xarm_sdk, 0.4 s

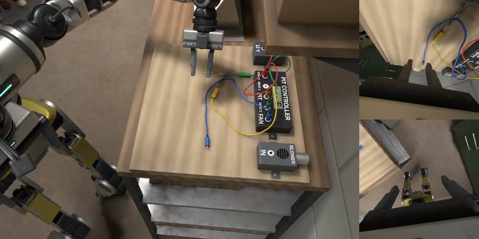R 323 -106 1194, 0 0 -100, 0 -100 0, 110. L 418 386 993, 16 -52 -84, 96 30 1, 34. Base. Camera 667 -175 1667, -28 48 -83, 89 45 -4
right.set_servo_cartesian([323.2, -106.5, 1193.9, -180.0, -0.1, 0.0])
right.set_gripper_position(850)
left.set_servo_cartesian([417.8, 386.4, 992.6, 179.6, 32.8, 107.0])
left.set_gripper_position(265)
base.move(0.0, 0.0, 0.0)

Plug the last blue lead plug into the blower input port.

right.set_servo_cartesian([324.1, -106.3, 1193.6, -179.9, 0.0, 0.0])
left.set_servo_cartesian([470.9, 308.4, 990.5, 180.6, 37.0, 92.8])
base.move(-0.2, 0.0, 0.0)
